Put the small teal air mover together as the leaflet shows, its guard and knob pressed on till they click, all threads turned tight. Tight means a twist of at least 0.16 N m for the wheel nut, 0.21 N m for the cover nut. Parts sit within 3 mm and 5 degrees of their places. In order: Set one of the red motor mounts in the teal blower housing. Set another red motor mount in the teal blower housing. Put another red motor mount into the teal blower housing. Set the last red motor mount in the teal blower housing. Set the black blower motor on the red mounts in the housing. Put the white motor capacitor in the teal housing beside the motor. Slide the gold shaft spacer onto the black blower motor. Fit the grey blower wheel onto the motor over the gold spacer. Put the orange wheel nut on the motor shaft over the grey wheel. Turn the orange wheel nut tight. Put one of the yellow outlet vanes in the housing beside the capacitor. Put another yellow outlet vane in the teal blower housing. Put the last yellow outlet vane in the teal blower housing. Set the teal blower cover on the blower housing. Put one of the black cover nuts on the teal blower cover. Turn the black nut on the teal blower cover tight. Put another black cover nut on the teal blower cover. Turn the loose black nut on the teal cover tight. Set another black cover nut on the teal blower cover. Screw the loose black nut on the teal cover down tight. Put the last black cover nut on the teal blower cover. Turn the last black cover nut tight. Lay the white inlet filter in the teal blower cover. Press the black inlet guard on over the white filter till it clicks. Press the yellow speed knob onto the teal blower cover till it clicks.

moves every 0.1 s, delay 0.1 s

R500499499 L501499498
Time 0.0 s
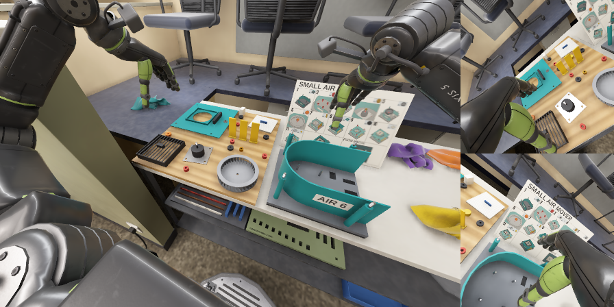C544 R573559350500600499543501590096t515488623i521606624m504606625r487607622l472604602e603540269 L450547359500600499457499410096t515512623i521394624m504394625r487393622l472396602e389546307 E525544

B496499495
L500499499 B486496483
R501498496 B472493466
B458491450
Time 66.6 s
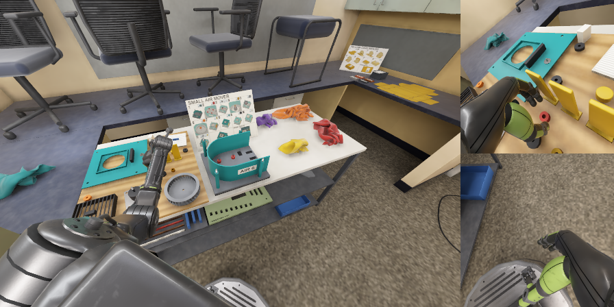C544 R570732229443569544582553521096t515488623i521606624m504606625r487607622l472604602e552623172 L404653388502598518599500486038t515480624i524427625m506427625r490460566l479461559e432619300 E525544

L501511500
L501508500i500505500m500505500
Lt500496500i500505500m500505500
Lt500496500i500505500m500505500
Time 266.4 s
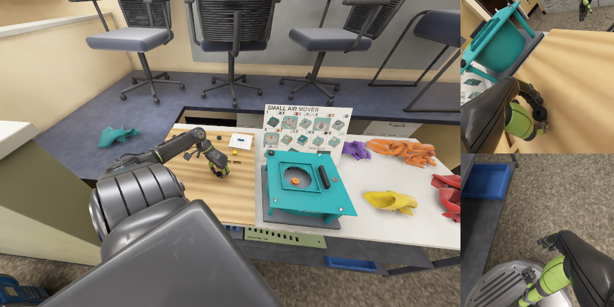C547 R562732200467570564583553485096t515488623i521606624m504606625r487607622l472604602e523622156 L484658367500600500411500545028t515476624i524432625m506434626r490460566l479461560e421598323 E550547

Lt500501500i500505500m500501499
Li500505500m500500499
Li500505500
hold
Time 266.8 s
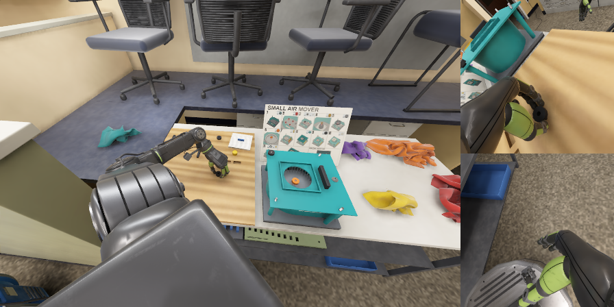C547 R562732200467569564583553485096t515488623i521606624m504606625r487607622l472604602e523622156 L484658367500600500411500545026t515477625i524438626m506435625r490460566l479461560e421598323 E550547

Lt500492499i499502499m500503499l500500499
Lt501488498i499502499m500505499r500500497l500500497
Lt501491498i499501499m500503499
Lt500492498i500503499m500504499r500500497
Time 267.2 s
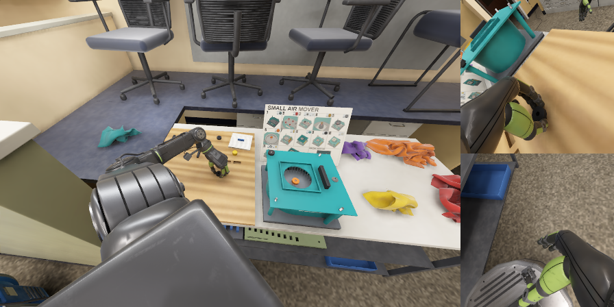C547 R562732200467569564583553485096t515488623i521606624m504606625r487607622l472604602e523622156 L484658367500600500411500545022t515474624i523439625m506436625r490460564l479460558e421598323 E550547

Lt500491498i499504499m500505498r500500497l501499498
Lm500506498l501499498
Lt500489498i499506499m500507498r500500497l501499498
Li500506498r500500497l500500498
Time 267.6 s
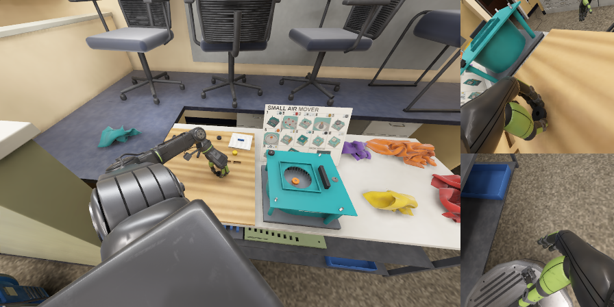C547 R562732200467569564583553485096t515488623i521606624m504606625r487607622l472604602e523622156 L484658367500600500411500545021t516474624i523439625m506436625r490460562l479460556e421598323 E550547

Lt500488497l500500498
L501497499m499507497r500499497l500500498
L501489499t500487497l500499498
L501479500m499508497l500499498
